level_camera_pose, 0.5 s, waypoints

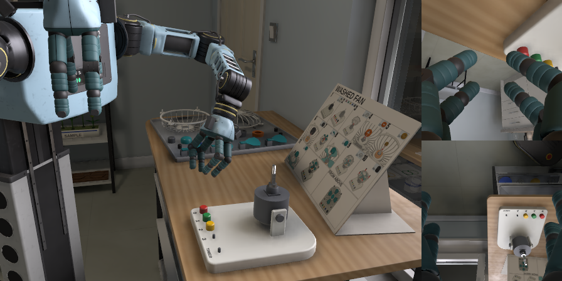R -174 112 486, 0 100 1, -25 -1 97, 112, tips 19 -66 131, 19 66 131, -19 66 131, -19 -66 131. L -12 377 829, -34 86 -38, 73 -1 -68, 27, tips 18 21 131, 19 -22 131, -19 -21 132, -19 21 131. Base. Camera 483, 0 34 94, 100 -1 0
R457528371500600501475499597112t500500500i500500500m500500500r500500500 L497594457466586462573499432027t500500500i500500500m500500500r500500500 B500500500

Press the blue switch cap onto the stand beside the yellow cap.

R457528372500600500475500597112 L493595515457586475551500414027
